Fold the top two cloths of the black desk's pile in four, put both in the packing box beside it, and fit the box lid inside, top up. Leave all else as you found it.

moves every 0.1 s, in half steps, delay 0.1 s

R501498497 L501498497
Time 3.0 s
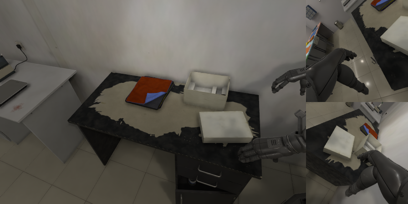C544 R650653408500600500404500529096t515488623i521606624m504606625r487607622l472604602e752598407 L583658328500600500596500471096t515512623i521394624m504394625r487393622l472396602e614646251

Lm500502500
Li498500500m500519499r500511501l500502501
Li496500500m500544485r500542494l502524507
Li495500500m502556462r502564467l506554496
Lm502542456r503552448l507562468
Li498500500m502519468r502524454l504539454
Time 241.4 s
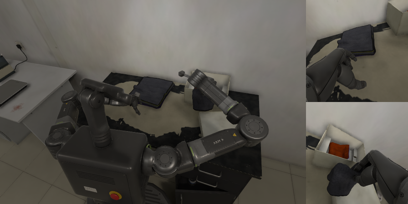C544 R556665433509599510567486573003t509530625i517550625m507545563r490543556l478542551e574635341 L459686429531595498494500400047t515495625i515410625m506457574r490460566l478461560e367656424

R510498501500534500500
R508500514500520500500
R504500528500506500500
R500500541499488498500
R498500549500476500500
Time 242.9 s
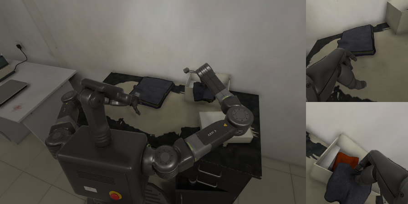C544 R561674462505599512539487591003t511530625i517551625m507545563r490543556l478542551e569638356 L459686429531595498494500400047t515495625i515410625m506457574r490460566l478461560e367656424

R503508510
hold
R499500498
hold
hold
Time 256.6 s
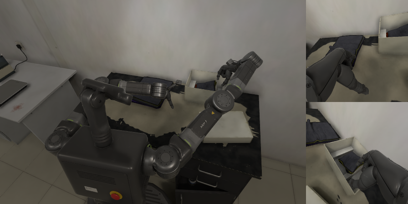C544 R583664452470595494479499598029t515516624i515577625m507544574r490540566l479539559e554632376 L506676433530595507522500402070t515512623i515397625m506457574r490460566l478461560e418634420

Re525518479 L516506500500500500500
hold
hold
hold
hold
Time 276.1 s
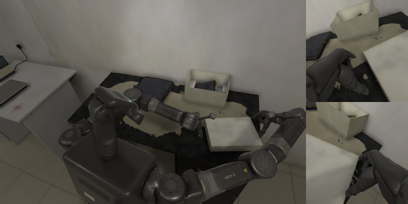C544 R620695390469595502505500600072t515488623i515606624m507544574r490540566l479539559e575653317 L545695394531595498495500400071t515512623i515396624m506457574r490460566l478461560e458646405

R512512461 L520514454
R501524477 L513526474500498500500
R493530488 L509532488
R486528496 L508528498e509530483
R484518500 L511518499e507528484
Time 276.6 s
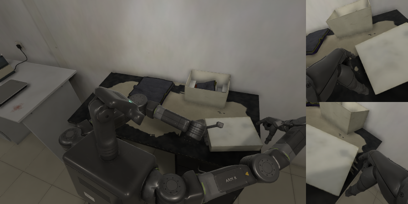C544 R623700382469595501503500600072t515488623i515606624m507544574r490540566l479539559e576655315 L550700385531595499497500400071t515512623i515396624m506457574r490460566l478461560e464650398

R479506500 L512508500
R480500498e505504476 L512502498
R483496498 L511498499
R486496499 L508496498
hold
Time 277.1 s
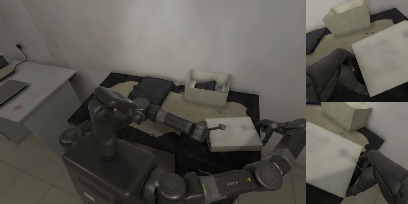C544 R620703382469595501503500600072t515488623i515606624m507544574r490540566l479539559e577657309 L553703385531595499497500400071t515512623i515396624m506457574r490460566l478461560e466653395

hold
Rt504500500i502500500 Lt503500500i502498499
Lt504500500
Rt505501501i503500501 Li503497499
Rt505501501 Lt505500500
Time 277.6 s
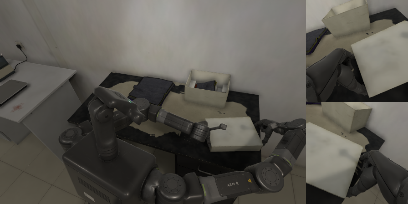C544 R620703382469595501504500600073t513487622i514606623m507544574r490540566l479539559e577657308 L553703385531595499497499400071t513512622i514396624m506457574r490460566l478461560e466653395

Rt506501501 Li503496499
Rt506501500 Lt505499500i503495499
Ri503500500
Rt506502500 Lt507499500i503497499
Rt508501500 Lt507499500
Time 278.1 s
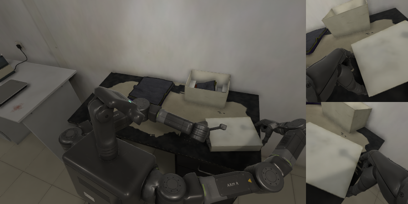C544 R620703382469595501504500600072t514487622i514605624m507544574r490540566l479539559e577657308 L553703385531595499497500400071t513511622i515394623m506457574r490460566l478461560e466653395

L500496500502500499500t507497501
Rt508502501i503502500
Rt508503501 L502496499t509498501
Rt508504501i503502500 Lt507498501
Ri503501500
Rt509503500 Lt505499500i502500500
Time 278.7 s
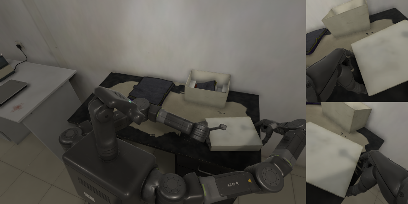C544 R620703382470595501504500600071t515489623i515607623m507544574r490540566l479539559e577657308 L553703385530595499497500400070t514510623i515393623m506457574r490460566l478461560e466653395

Rt508502500i503499501 Lt504499500
Rt507502500 Lt504499500i503501501
Rt503502500i502497501 Lt506499500
Rt502502500 Lt503499500i503502501
Rt501502500 Lt506499500
R489494501t503502501i502497502 L499492498t504499500i503502500
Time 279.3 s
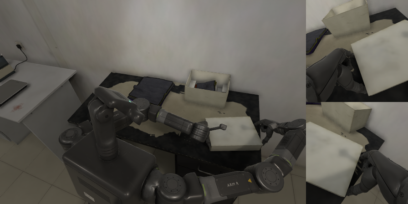C544 R620703382469595501504500600071t515490622i516607623m507544574r490540566l479539559e577657308 L553703385531595499497500400069t513509622i515393623m506457574r490460566l478461560e466653395

R489488501t505502501 L499486498t506499501
R489474501t505502501 L499474503t504498501i503503501
R487460501500500500500t503502500i502497501 L497462506501504497500t501498501i503505502
R483442503502504499500t505502501 L495444515501508497500t505498501i502506503
R480426502503508498500i503498501 L493428525502512496500t505498501i503508503
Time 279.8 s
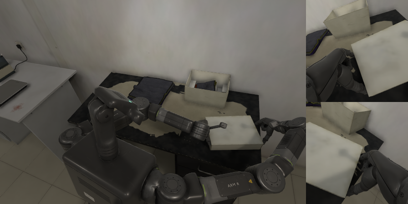C544 R619699382469595502504500600071t514489622i515605624m507544574r490540566l479539559e577656307 L553699385531595499497500400069t513510622i515395623m506457574r490460566l478461560e466652396

R479410503503512498500t501504501 L495416535505514497500t504497501i503509503
R479404503503516498500t504504501 L495410540506518494500t505497500i503509502e477450532
R477400504505516497500t503504501i504501500 L494406542506520494500t504496501i503508502e470430533
R477398504505516497500t506503501e504468470 L495404544504520495500t506496501e466426529
R478402506505516497500t501504501 L496408546504520495500t505495501i504507502e467436523
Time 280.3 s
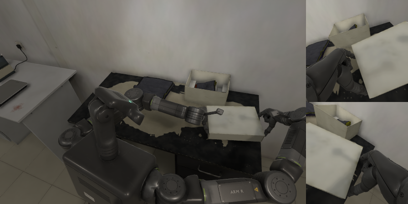C544 R617680383472596508516497599070t513488622i514604624m507544574r490540566l479539559e579651298 L551681394533594499485504401070t514513621i515399625m506457574r490460566l478461560e460641404

R481410511505518497500t506503501 L499414551504520495500t504495501i504508502e465438520
R485426522507518496500t505503501i505501500 L505432562506522494500t503495501e465450520
R490444535507518496500t505503501 L513450575506522494500t500495502i503508502
R494460545507518496500t505503501i504502500 L520466583504522495500t505496502
R495470549505518497500 L522474582504520495500t503497502
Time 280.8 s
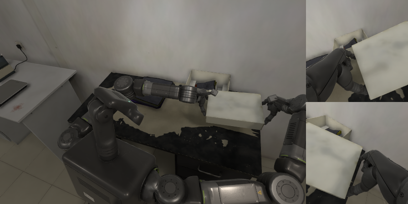C544 R615661386477596516531492595070t514488622i516604624m507544574r490540566l479539559e579644295 L552664408535594497470509405066t514511621i516402626m506457574r490460566l478461560e451628409

R496478541505514497500t502504501i503503499 L519480565504518495500t505498501
R495482531503510498500t504503501 L513486543504514495500
Rt501503501 L507490521t501497500
Lt503498500
Lt505499500
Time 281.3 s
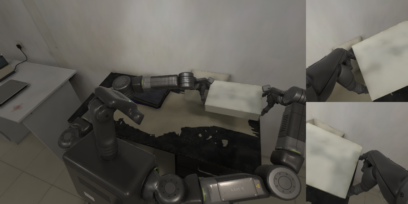C544 R616657394481596521542488590070t513489622i516605624m507544574r490540566l479539559e579642300 L556660423537593496460512409065t516510623i516404626m506457574r490460566l478461560e449630412

R493496504 Lt505498501
Rt507502501i502502499 Lt504498501
Rt505502501 Lt502498501i502503501
R490496503t507502501 Lt502498500
Rt504502501 Lt502499500i502502501
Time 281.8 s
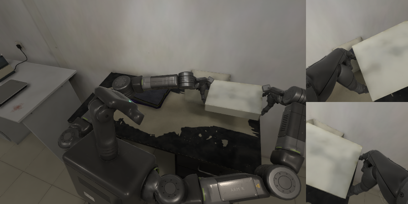C544 R616657395481596521542488590070t513489622i516605624m507544574r490540566l479539559e579642300 L556660424537593496460512409064t516509623i516404626m506457574r490460566l478461560e448630412

Rt505502501i501503499
Li502502500
Li502502500
Rt506502501i502503499 Li502501500
Rt502503500 Li502500500
Rt505502500
Rt502502500 Li501501501
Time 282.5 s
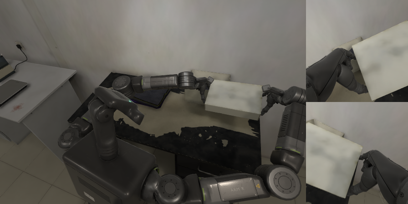C544 R616657395481596521541488590070t513490623i515606624m507544574r490540566l479539559e579642300 L556660424537593496460512409064t516509623i516403626m506457574r490460566l478461560e448630412

Rt505501500 Li501502501
Rt506501501
Ri502501499
Rt502502501 Li502501500
Rt506502500 Li502500500
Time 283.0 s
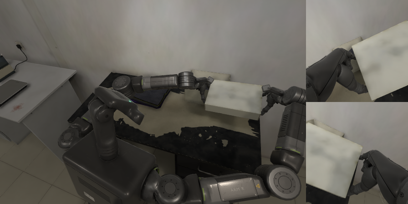C544 R616657395481596521541488590070t513490622i515605624m507544574r490540566l479539559e579642300 L556660424537593496460512409063t515508623i515403626m506457574r490460566l478461560e449630412

Rt501502500
Rt506502501 Li502500500
Li502500500
Rt506502501 B501501500
Ri502504498 B502502500
L500496496 B503503501
Ri502505498 Li502501501 B504504501
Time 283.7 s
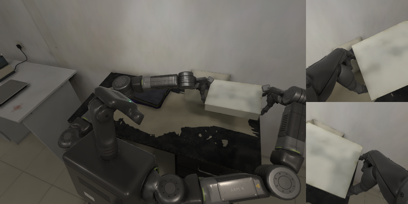C544 R616656395481596521542488590070t513490622i515605624m507544574r490540566l479539559e579642300 L556660424537593496460512409064t515508623i515402625m506457574r490460566l478461560e448630412

B505505501
Ri502505498 Li503502501 B506505501
B507506501
Rt506501500i502505497 Li503501500 B507507501
Rt505501500 Li502500500 B508507502
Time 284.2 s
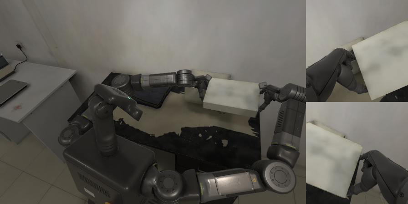C544 R614657399481596521541488590070t513490622i515606623m507544574r490540566l479539559e578642305 L554660428537593496460512409063t515508623i516402626m506457574r490460566l478461560e447630416

Rt506501500 B508507502
Rt505501501 B508507502
Rt501502500i502505497 B507507501
B507507501
Rt506501500 B507507501
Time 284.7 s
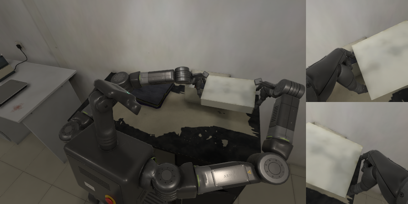C544 R613657406481596521540488591070t513491623i515607623m507544574r490540566l479539559e577642311 L552660435537593496461512409064t515508623i516401626m506457574r490460566l478461560e445630421

Rt506500501 B506506502
Rt507500501 Li502501500 B505505501
B504504501
Rt506501500 B503503500
Rt504501500 Li502502501 B502501501
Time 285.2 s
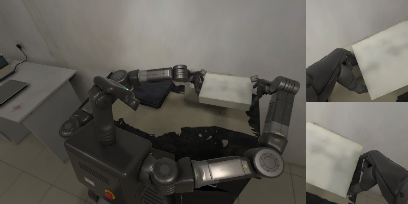C544 R611657411481596521540488591070t513491623i515607623m507544574r490540566l479539559e576642315 L551660439537593497461512409064t515508623i516402625m506457574r490460566l478461560e444630425

hold
Rt506500500 Li502503501 B501501500
Rt505501500 B502502500
Rt504501500 B503503500
Rt506501500 B504503501
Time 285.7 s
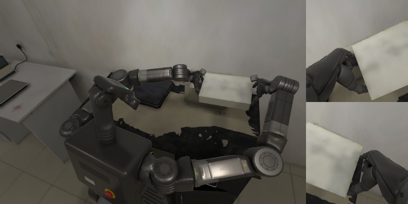C544 R611657411481596521540488591070t513491622i515607623m507544574r490540566l479539559e575642317 L550660440537593497461512409063t515508623i516402626m506457574r490460566l478461560e443630426

Rt506501501 B504504501
Rt504501501 Li501503501 B505505501
Rt506500501 B506506501
Rt501501500 B507507502
Rt506500500 Li502503501 B508507502
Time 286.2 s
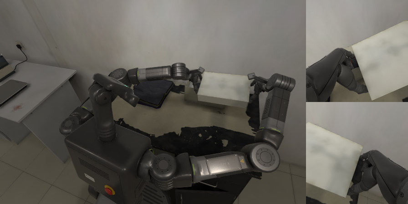C544 R609657415481596521540488591070t512491623i515608623m507544574r490540566l479539559e575642320 L549660444537593497461512409063t515508623i515403626m506457574r490460566l478461560e442630430

B508507501
Rt502501500 B508507501
B508507502
Rt506501500 Li503502501 B507507502
Li503501500 B507506501
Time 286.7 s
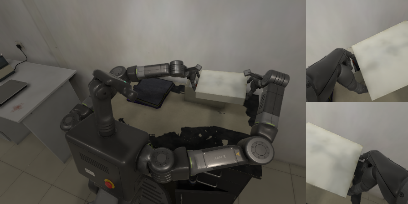C544 R608657422481596521539488591069t511491622i515608623m507544574r490540566l479539559e573642327 L547660450537593497462512408063t516508623i515403626m506457574r490460566l478461560e440630435

Li503501500 B506506501
Li502500500 B505505501
Rt504501501 B504504501
Rt506500501i501504498 B504503501
Li502502501 B503503501
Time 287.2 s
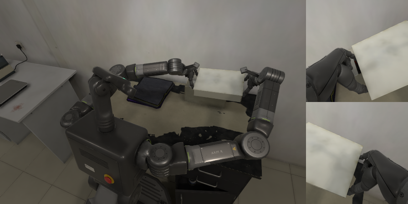C544 R606657427481596521539488591069t513491622i515608623m507544574r490540566l479539559e572642331 L545660454537593497462512408064t516508623i515402626m506457574r490460566l478461560e438630439

hold
hold
Rt505501500 Li502501500 B501501500
Rt504501500 B502502500
Rt506501500i502505497 Li502500500 B503503500
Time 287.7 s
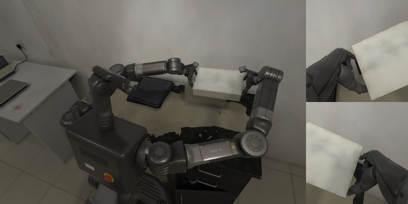C544 R605657428481596520538488592070t513491623i515607623m507544574r490540566l479539559e572642333 L545660456537593497462512408063t515508623i515402626m506457574r490460566l478461560e438630440

Rt505501500 B504504501
Rt501501500 B506505501
Rt504501500 B507506501
Rt506501501 B507506501
Rt502501501 Li502501501 B507507502
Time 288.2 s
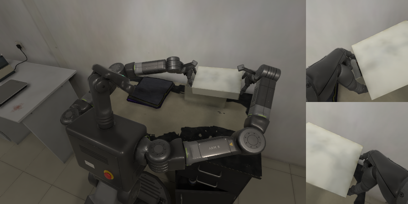C544 R604657432481596521538488592069t512491622i515608623m507544574r490540566l479539559e571642336 L544660459537593497463512408064t516508623i515401626m506457574r490460566l478461560e437630444

Rt506500501 B507507502
Rt507500500 Li502502500 B508507502
Li502501500 B508507501
Ri503504498 Li502499500 B507507501
Rt504501500 Li502499500 B507507501
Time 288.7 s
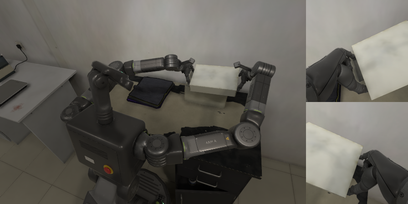C544 R602657438480596520538488592070t513491623i515608623m507544574r490540566l479539559e569642342 L541660465537593498463512408063t515508623i515402626m506457574r490460566l478461560e434630449

Rt505501500 B507506502
Rt504501500 B506505501
Li502499500 B505505501
Rt506500501 B504504501
Rt504501501 B503503501
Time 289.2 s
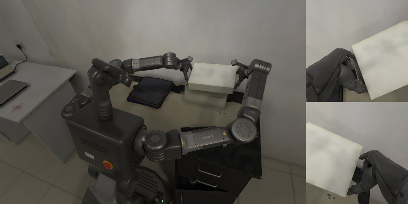C544 R601657444480596520538488592069t513491622i516608623m507544574r490540566l479539559e568642347 L539660470537593498464512408064t515508623i515401625m506457574r490460566l478461560e433630453

Rt506500501 Li502500500
Rt505501500i502505498 B501501500
Rt501501500 B502501500
Rt505501500i501504498 B504503501
Rt505500500 B505505501
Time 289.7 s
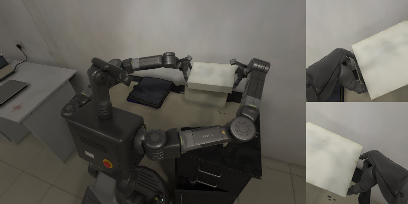C544 R600656445480596520537488592070t513492623i516608623m507544574r490540566l479539559e568642349 L539660471537593498464512408064t515507623i515400625m506457574r490460566l478461560e432630455

Rt506500500 Li502501500 B505505501
B503503501
hold
Ri502504498 Li502501501
Rt501501500 Li502502501
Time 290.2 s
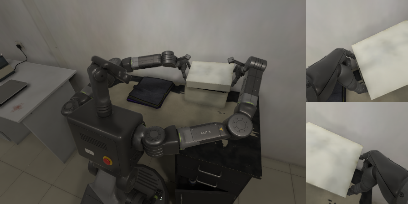C544 R599657449480596520537488592070t513491623i515607623m507544574r490540566l479539559e567642352 L537660475537593498464512407064t515508623i515401625m506457574r490460566l478461560e431630457

Rt506501500 Li502503501
Rt505501500 Li502503501
Rt507500500 Li502503501
Rt506501501
hold
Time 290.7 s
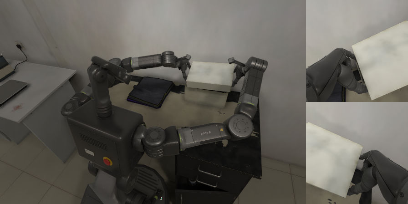C544 R599657448480596520537488592070t513491622i515607623m507544574r490540566l479539559e567642352 L538660474537593498464512407063t515508623i515402626m506457574r490460566l478461560e431630457

Rt504501501
Rt506501500
Rt504501500
Rt505501500
Rt501501500
Rt504501501
Rt506501501
hold
Rt507501500
Rt506501500
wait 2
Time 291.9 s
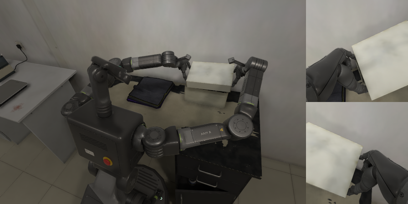C544 R599657448480596520537488592070t513491622i515607623m507544574r490540566l479539559e567642352 L538660474537593498464512407063t515508623i515403626m506457574r490460566l478461560e431630457

Rt505501500 Li502501501
hold
Rt504501500 Li502502500
Rt506501501 Li502501500
Rt504501501 Li502499500
Li502499500
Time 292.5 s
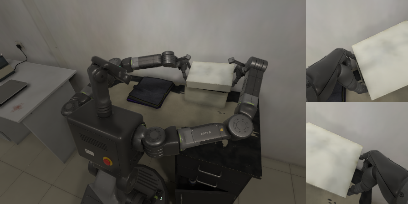C544 R599657448480596520537488592070t513491622i515607623m507544574r490540566l479539559e567642352 L538660474537593498464512407064t515508623i515402626m506457574r490460566l478461560e431630457

Rt504501500i502505497
Rt506501500 Li502499500
Li502499500
Rt501501500
Rt504501501 Li502499499
Rt506500501i502504498
Rt507500500i502504498
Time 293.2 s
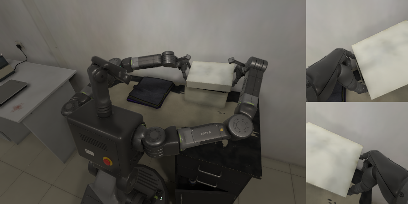C544 R599657448480596520537488592069t512492623i515608623m507544574r490540566l479539559e567642352 L538660474537593498464512407064t515508623i515401625m506457574r490460566l478461560e431630457

Ri502504498 Li502499500
Ri502504498 Li502500501
Li502502501
Li502503501
Rt503501501i502504498
Ri502504498 Li502502501
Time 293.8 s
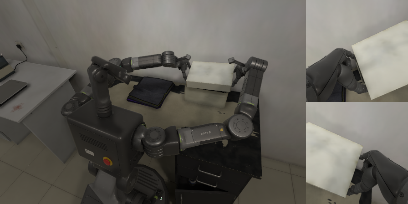C544 R599657448480596520537488592070t513491623i515607623m507544574r490540566l479539559e567642352 L538660474537593498464512407064t515508623i515402625m506457574r490460566l478461560e431630457

Ri502504498 Li502502501
Rt507500500i502504498 Li502503501
Rt506500500i502504498
hold
Rt501502500
Rt505501500
hold
R492496507t507501501i502505498 L501496497i502501501
R494496510t502501501 L502498503
R496498521 L505498513499504498500i502501500
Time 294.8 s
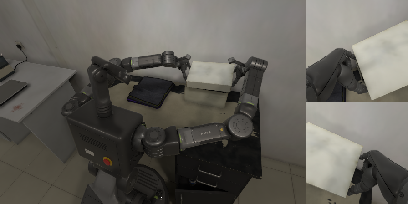C544 R599657448480596520537488592070t513491623i515608623m507544574r490540566l479539559e567642352 L538660475537593498464512407064t515508623i515402626m506457574r490460566l478461560e431630457

R498500529500502500500t505501500i502504498 L508500523497504499500i502501500
R500504537t507500500 L509504532i502499499
R501506538500502500500 L510508533498504501500i502496499
R502510536t504501500i502504498 L511510528i502494498
R501510530t505501501 L510510522i502493498
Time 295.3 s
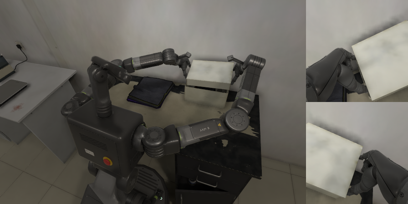C544 R601658455480596520538489592070t513490623i515607623m507544574r490540566l479539559e566642359 L539662482537593496462511408063t516508623i515403626m506457574r490460566l478461560e433632457

R498510522 L507508512i502492498
R497506515t505501500 L506506506i502491497
R496502509t505501500 Li502491497
L502500496i502492497
Rt501501500 Li502491497
